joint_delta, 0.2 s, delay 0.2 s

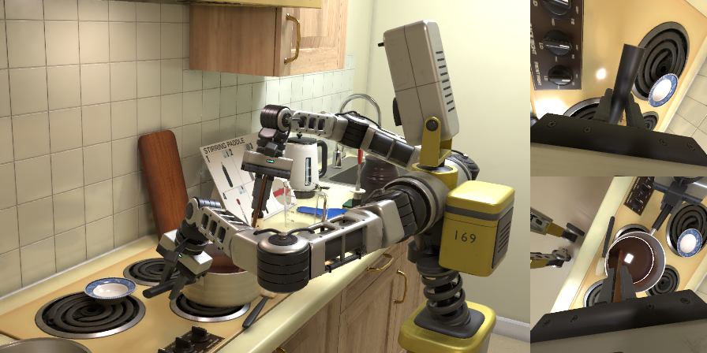R joints 107 -7 -82 72 -74 85 -55, 397 163 241, 2 27 -96, 69 69 20, 9. L joints 67 80 -68 109 -108 71 122, 465 402 93, 41 4 -91, 91 2 42, 23. Torso joints 466. Base. Camera -375 1341 673, 52 -81 -25, -83 -55 4

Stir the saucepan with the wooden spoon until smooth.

R498493500490498495497491 L500500500500500499503494 B500500500
